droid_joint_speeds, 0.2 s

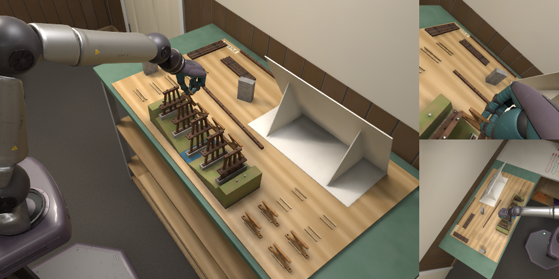R joints 6 25 17 93 -14 27 11, 622 86 169, -1 2 -100, 99 11 -1, 2, tips 15 38 125, 20 56 125, 3 54 123, -10 40 66, -21 39 59. Torso joints 600. Base. Camera 193 -633 861, 39 55 -74, 82 -58 0

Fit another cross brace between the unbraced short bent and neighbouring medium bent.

[0.00, 0.02, -0.01, 0.02, -0.01, -0.04, 0.00, 1.00, 0.000, 0.000, 0.000, 0.000, 0.000, 0.000, 0.000, 0.000, 0.000, 0.000, 0.000, 0.000, 0.000, 0.000, 0.000, 0.000, 0.000, 0.000, 0.00]
